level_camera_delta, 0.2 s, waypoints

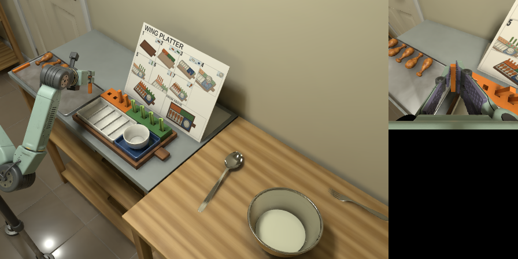R -405 905 1112, 16 61 77, 98 0 -20, 11. Base. Camera 1035, 0 74 68, 100 0 0

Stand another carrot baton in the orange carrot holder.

R543481480528531489496 B500500500
